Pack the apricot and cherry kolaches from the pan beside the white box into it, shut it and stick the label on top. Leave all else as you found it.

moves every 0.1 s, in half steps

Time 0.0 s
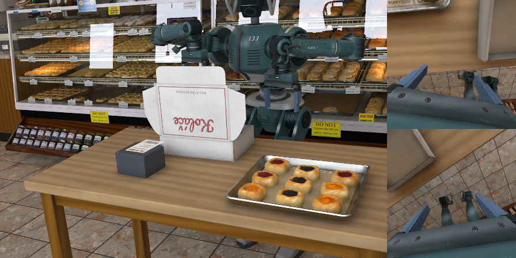C517 R495590706500600499430500571110e459546770 L569604631499600500430500571110e639561659

hold
R500496500 L500496500
R500484500e500484500 L500484500e500484500
R500466500e500466500 L500466500e500466500
R500452500e500454500 L500452500e500454500
R500444500e502450499 L500444500e500452500
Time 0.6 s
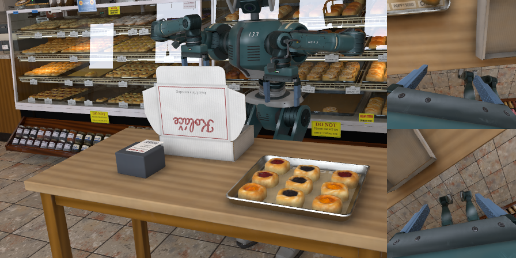C517 R495584706500600499430500571110e459540770 L569598631499600500430500571110e639555659

R500446500e502452499 L500448500e500454500
R500456500e500456500 L500456500e500458500
R500458500e500456500 L500458500e500456500
R500460500e500458500 L500458500e500456500
R500460500e500458500 L500458500e500458500
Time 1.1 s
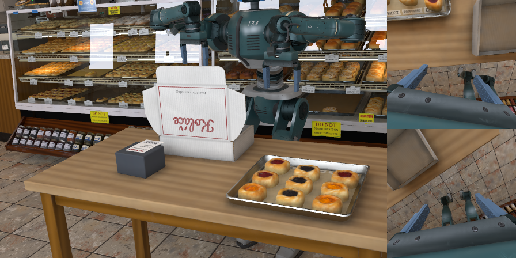C517 R495571706500600499429500571110e459528770 L569586631499600500430500571110e638543659

R500466500e498462501 L500466500e500460500
R500478500e498470501 L500478500e503468501
hold
hold
hold
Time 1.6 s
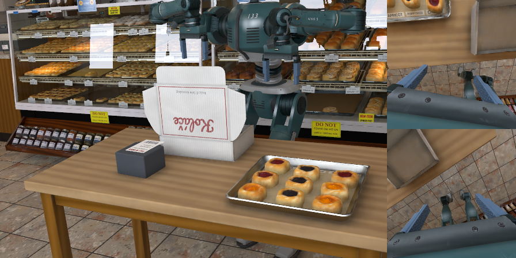C517 R495567706500600499429500571110e459522770 L569581631500600500430500571110e639537659

hold
hold
L505502507493496505476
L511504515486492512500
L517504521481488517500
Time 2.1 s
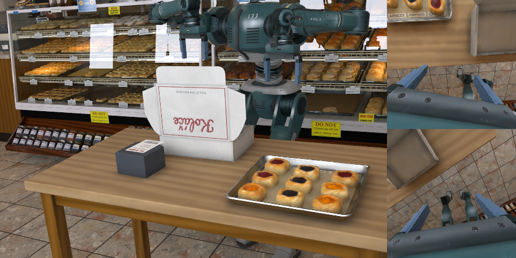C517 R495566706500600499430500571110e459522770 L571581633494600493427500568110e642538661

L520504522477486518500
L521504524476486521500
L519504525476486521500
L517504521479488517500
L513502516484492513500
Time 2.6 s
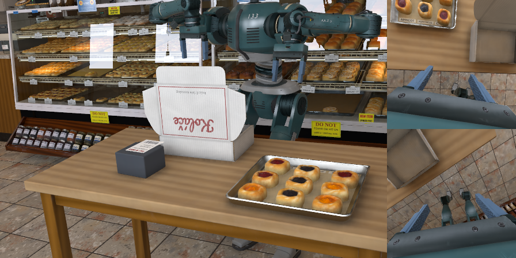C517 R495566706500600499429500571110e459522770 L576582639480594472419501559086e658543672

L508502510492496508500
hold
L500500500
hold
hold
R503500501499500498500
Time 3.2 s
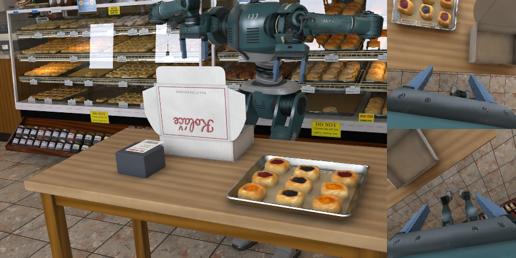C517 R495566706500600499430500571110e459522770 L576583640478593469418500558086e660544674

R506500500498502494500
R513500499496502491500
R521500498496504484500e495498509
R529498497493506479500e494496511
R534494494491508473500e490500517
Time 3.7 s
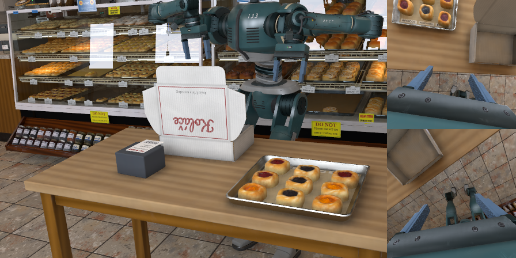C517 R500566706510599496432510573110e458522772 L576582640478593470419500558086e660544674

R541492494489510468500e487508521
R545486494489512463500e486508523
R552476494489514457500e485510526
R553466493488518451500e483510531
R554458490488522446500e483508533
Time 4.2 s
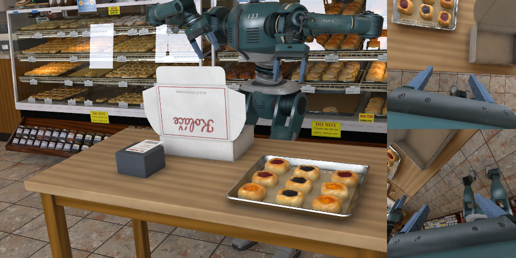C517 R512561704543589482450540577110e454524779 L576583640478593470419500558086e660544674

R551446487489526442500e482512536
R544434486490530439500e482514540
R534420484492534434500e482514544
R523410482493536431500e484514544
R504404479496540428500e484512550
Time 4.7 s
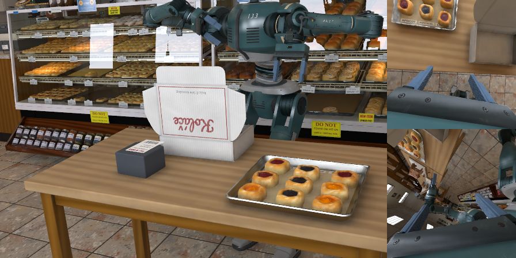C517 R522543700575551458503561579110e450527789 L576582640478593470419500558086e660544674

R484400478499544425500e485516552
R464398476500548422500e487516553
R440402475502550421500e488518555
R417414478506552422500e491518556
R395428481510556420500e493518557
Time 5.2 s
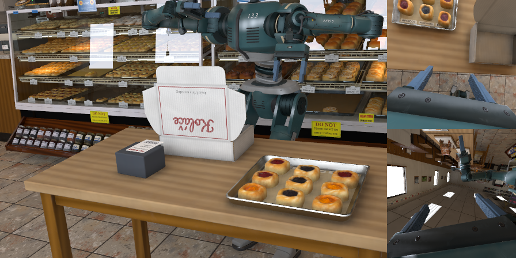C517 R511518694567500425570533563110e447531803 L576582640478593470419500558086e660544674

R378448488514558418500
R367470497514558420500
R358494507517560421500e500514558
R352520520520560424500e503514559
R342548537525562420500e506516562
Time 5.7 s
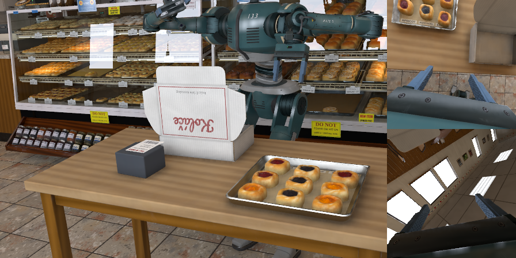C517 R476512695510483402592464516110e447535818 L576582640478593470419500558086e660544674

R333576561527562409500
R327600585526562396500
R342610605521562394500
R367616618515562396500
R395618628512562400500
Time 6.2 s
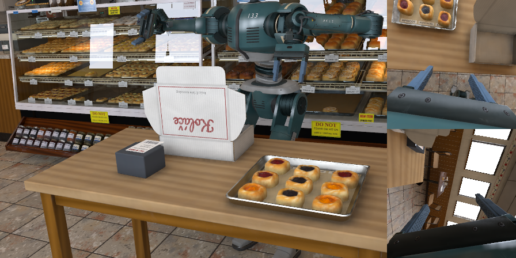C517 R435537719456520412523408467110e452540840 L576583640478593470419500558086e660544674

R423616632511560407500
R451610631510558414500
R474600626507556419500
R495590619506552426500
R510578608507548434500
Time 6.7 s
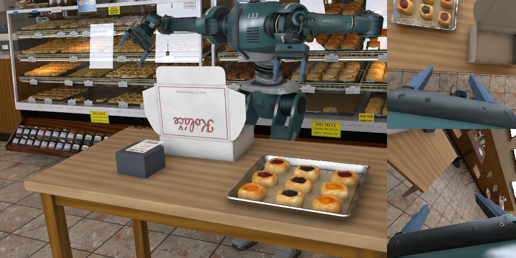C517 R424565753451564441437427474110e462542858 L576582640478593470419500558086e660544675

R520566600508546440500
R525556587506540448500
R530546576507536454500
R531536565505530461500
R530526550504524468500
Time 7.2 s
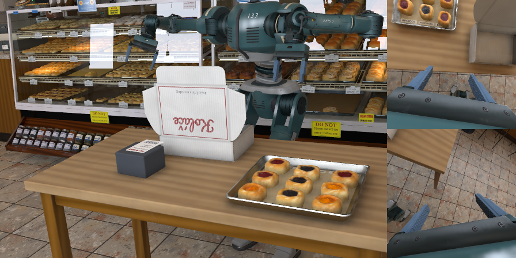C517 R431579775468586459406465500110e472542867 L576582640478593470419500558086e660544675

R525520539504520474500e515506515
R519514529503514481500e508506510
R511508517502508488500e507506506
R506502508
R501502502
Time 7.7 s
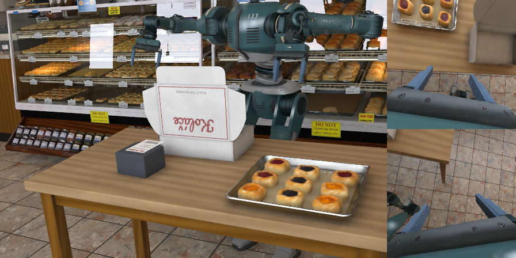C517 R436583781477590464403480510110e475543870 L576582640478593469419500558086e660544674

R500500500500500500500
hold
hold
B501501500
B503505500
B507510499
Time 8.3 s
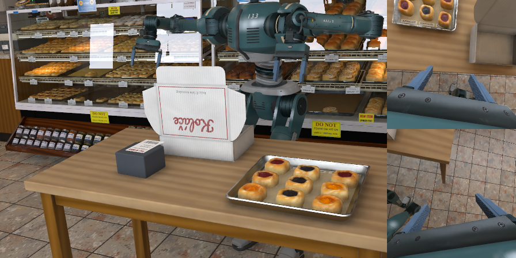C517 R436583780477590464403480510110e475543869 L577582639478593469419500558086e660544674

B511515498
B515520498
B517524498
B520528498
B523531498
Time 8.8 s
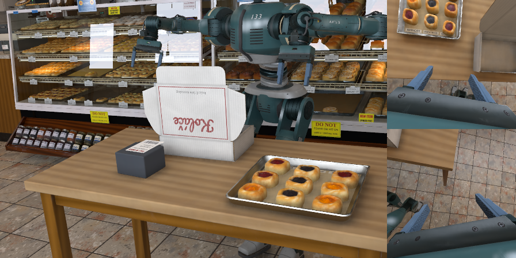C517 R438583767477590464403480511110e478543857 L578582624478593470419500559086e662544660

R499500498 B525533497
B526535497
B527537497
B528539497
B529539496
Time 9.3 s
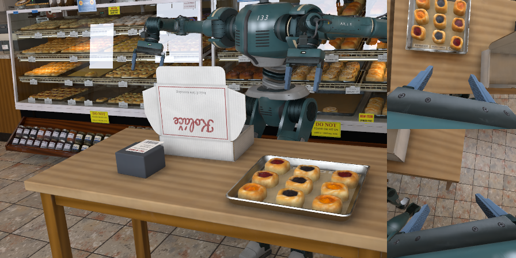C517 R441583744476590465403480512110e482543834 L580582600478593470420500559086e664544636

B528538496
B527537497
B526535497
B525533497
B522530498
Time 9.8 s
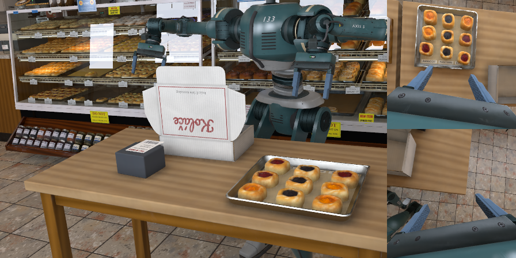C517 R444583723476591465403480513110e486543812 L581583577477593470420500560086e665544611

B519527498
B516523498
B514518498
B511514499
B507509499
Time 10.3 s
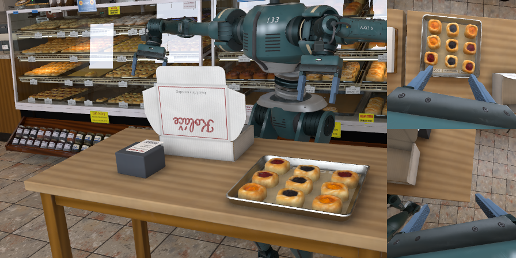C517 R446583711476591465403480514110e488543799 L581583564477593470421500561086e666544597

hold
hold
hold
hold
hold
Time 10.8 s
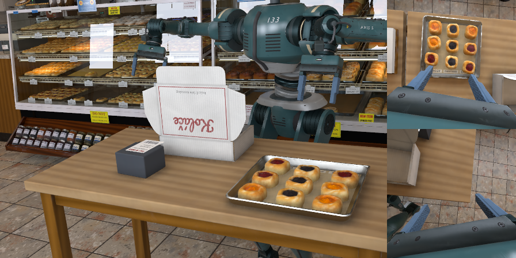C517 R446583711476591465403480514110e488543798 L581582564477593470421500561086e666544595

hold
hold
L479514488502498499500
L456530472504494498500
L433544460504492498500
L424550454505492496500
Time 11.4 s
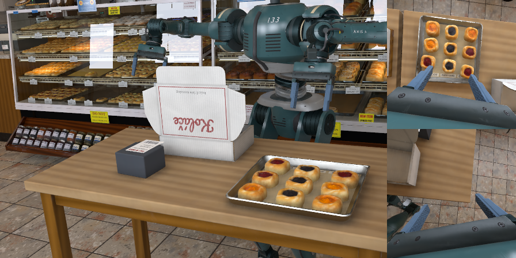C517 R446583711476591465403479514110e488543798 L573588559479594471419500558086e658542588

L420554451505492496500
L417556450505490497500
L417554450504490498500e404500458
L417552450504490498500e398498465
L417554450503492497500
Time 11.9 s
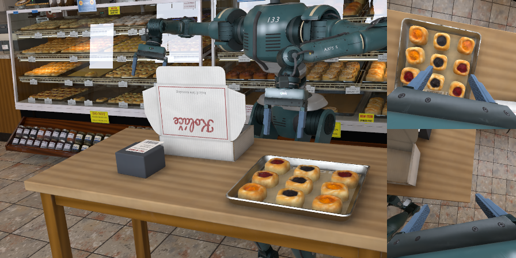C517 R446583711476590465403479514110e488543798 L552602546485596475414500551086e633541576

L417554450503492497500
L420556451504492498500
L423554452504492498500
L435550459
L451540470
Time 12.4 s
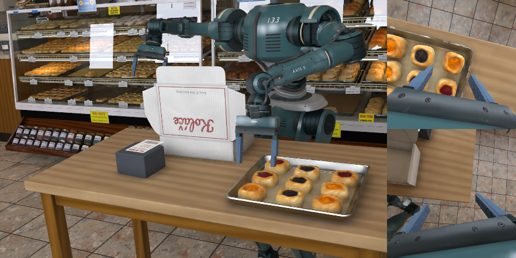C517 R446583711476591465403479514110e488543798 L531616534489597477411501545086e606547574

L475524483
hold
hold
hold
hold
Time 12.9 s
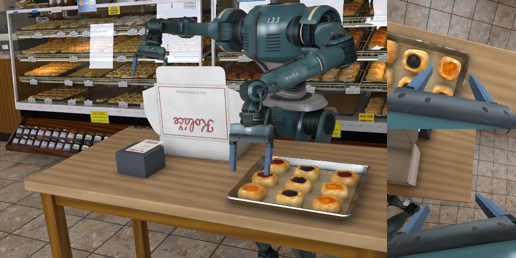C517 R446583711476590465403480514110e488543798 L528619532489597477411501545086e601549574

L503520492500500500496
L505542487500502500500
L505560487e485524505
L504564489e483526506
L502558495
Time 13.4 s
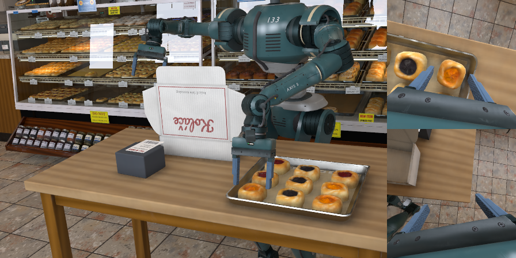C517 R446583711476591465403480514110e488543798 L529630529488597477411500546082e598554575

L502544499
L498522501
L500506500
hold
L500500500500502500476
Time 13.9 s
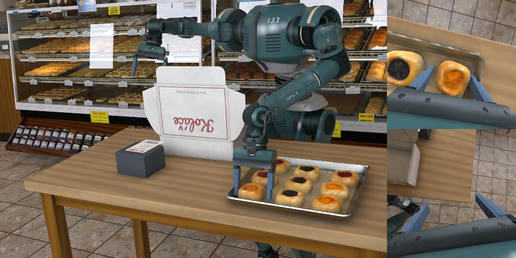C517 R446583711476590465403480514110e488543798 L529636529488597477411500546082e597557576

hold
L500502500
hold
hold
hold
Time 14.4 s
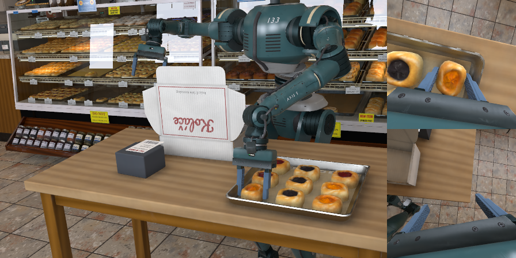C517 R446583711476590465403480514110e488543798 L529636529488597477412500547060e597557576

hold
hold
L500472500
L501442502
L505416515
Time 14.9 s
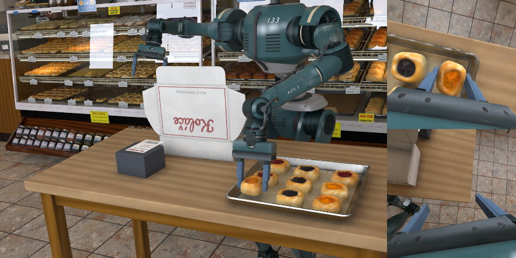C517 R446583711476591465403480514110e488543798 L529628529488597477412500547059e599555575

L514414535500498500500e548452489
L525434563e562456491
L534464588e564470495
L538486601e561480498
L539492603
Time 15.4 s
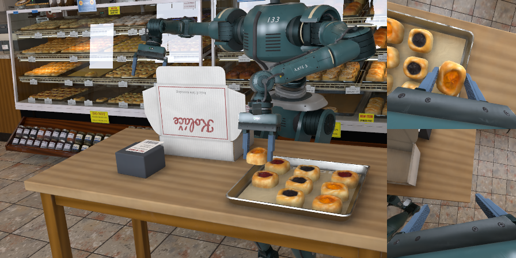C517 R446583711476591465403480514110e488542798 L537616549488596476411501546059e614545573

L541494602
L539494603503500501500
L540494605
L539494603
L539494603502498499500
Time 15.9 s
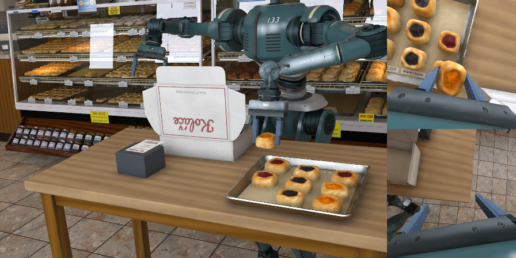C517 R446583711476591465403480514110e488543798 L547615576488596477411500546059e625545574

L538496606e512498501
L530496607e492494497
L515496605e471500494
L487496601e432510492
L458498594e394512494
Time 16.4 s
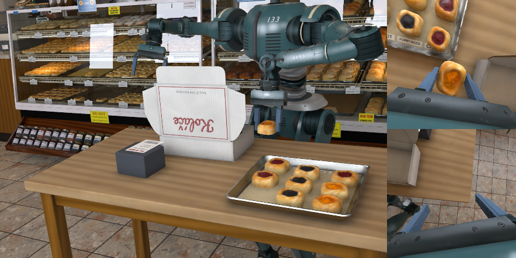C517 R446582711476590465403479514110e488542798 L550613603488597477411500546059e620546574

L430500577e377510500
L411502561e373506510
L402502550e379506520
L398502542e388508530
L398504541e396512537
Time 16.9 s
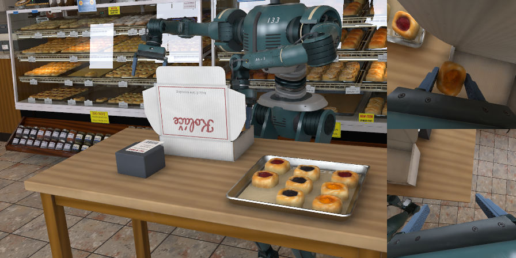C517 R446583711476590465403479514110e488543798 L526614618489597477411501545059e587548577

L398502541e405508542
L398502541501500502500e408508549
L398502541e416506552
L398502541e418508560
L398502541e424508564
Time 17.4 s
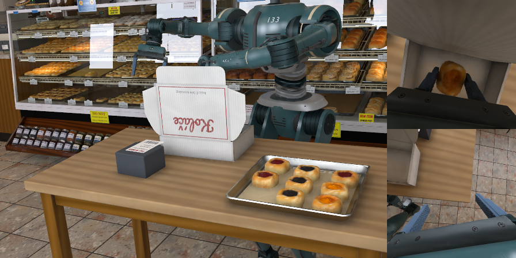C517 R446582711476591465403479514110e488543798 L499615628489597477411500545059e563550591

L399504538e425510572
L400504537e430506577
L416502532
L436500523
L464500512
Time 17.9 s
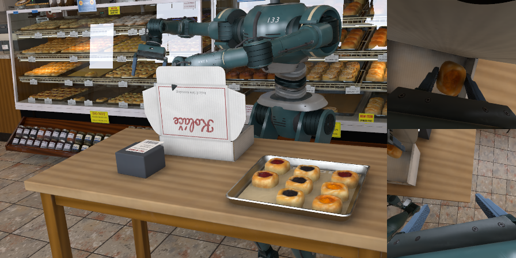C517 R446583711476591465403480514110e488543798 L478615637489597477411500545059e547552608

hold
L499500498
hold
L499504498
L504526498
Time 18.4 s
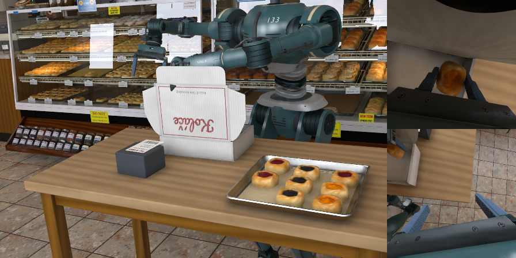C517 R446583711476590465403480514110e488543798 L477616637488597477411500545059e547552610

L508552498
L508572498
L504580500
L501568502
L501548502e497520512
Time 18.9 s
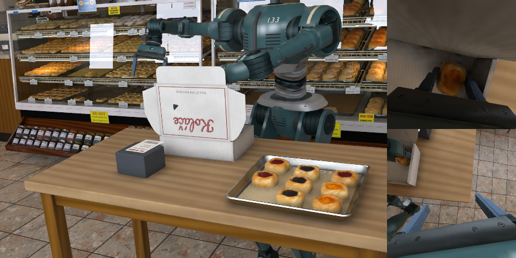C517 R446583711476591465403480514110e488543798 L479634637488597477411500545059e547562612

L500526500
L500510500500500500514
hold
hold
hold
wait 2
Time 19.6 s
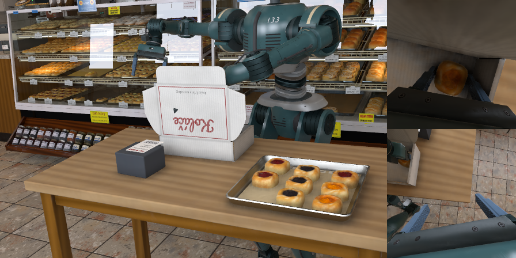C517 R446583711476590465403480514110e488543798 L479636637488597477411500545073e547563613

L500472500
L500442500
L499414498
L505404496500500500513e504446476
L526412486
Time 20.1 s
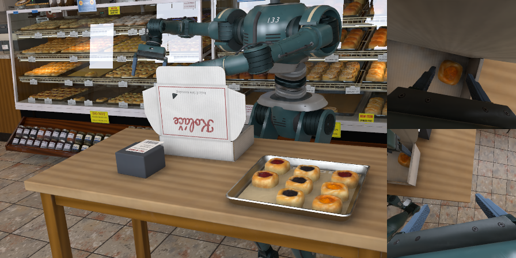C517 R446583711476591465403480514110e488543798 L479620637488597477411500546075e548554609

L553434471
L577464458
L590490452
L596502449e577492427
L596504449e578488435
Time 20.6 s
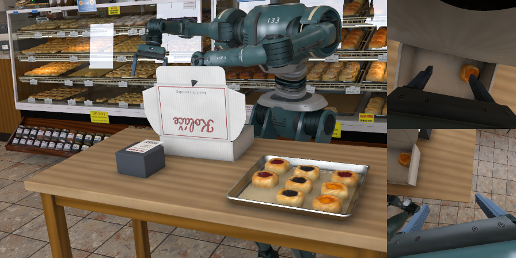C517 R446583711476590465403480514110e488543798 L498611626488597477411500546086e562549591

L597504449
L596504449
L597506448
L596504449
L596504449e603492466
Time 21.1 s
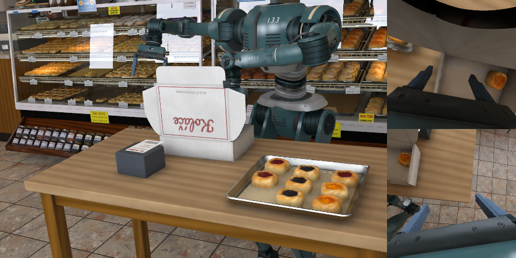C517 R446583711476591465403480514110e488543798 L523612613488597477411499546086e587548578

L597504449e612486470
Re500500500 L593504444
L589504439
L583504431
L575506424
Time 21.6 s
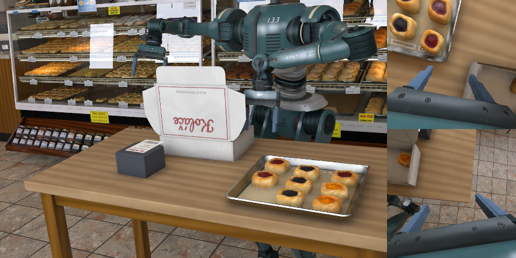C517 R446583711476590465403480514110e488543798 L547613598488597477411499546086e618545573

L567506416
L559508409
L552508403
L547508401
L543508403
